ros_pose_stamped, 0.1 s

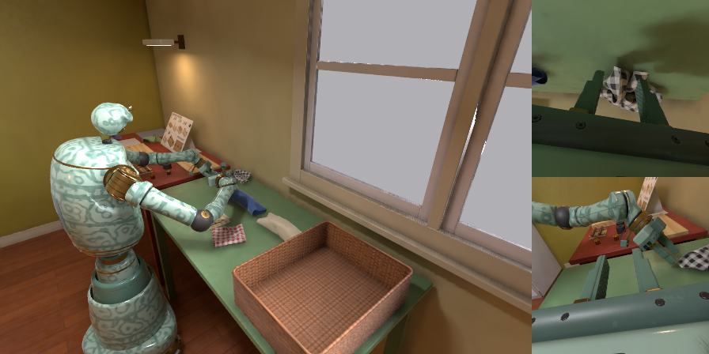R 535 -9 174, 0 100 -4, 100 0 0, 32. L 668 186 40, 58 -33 -74, 50 87 1, 43. Base. Camera -78 -1315 819, 55 72 -43, 79 -61 0
right_pose: {position: {x: 0.5353, y: -0.0091, z: 0.1742}, orientation: {x: -0.511, y: -0.510, z: -0.488, w: 0.491}}
right_gripper: {position: 0.0323}
left_pose: {position: {x: 0.6685, y: 0.1858, z: 0.0404}, orientation: {x: 0.244, y: 0.901, z: -0.089, w: 0.346}}
left_gripper: {position: 0.0430}
base: {forward: 0.0000, left: 0.0000, turn_left: 0.000}

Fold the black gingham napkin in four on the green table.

right_pose: {position: {x: 0.5354, y: -0.0093, z: 0.1742}, orientation: {x: -0.511, y: -0.510, z: -0.488, w: 0.491}}
left_pose: {position: {x: 0.6774, y: 0.1827, z: 0.0277}, orientation: {x: 0.252, y: 0.898, z: -0.091, w: 0.349}}
left_gripper: {position: 0.0400}
base: {forward: 0.0000, left: 0.0001, turn_left: 0.000}
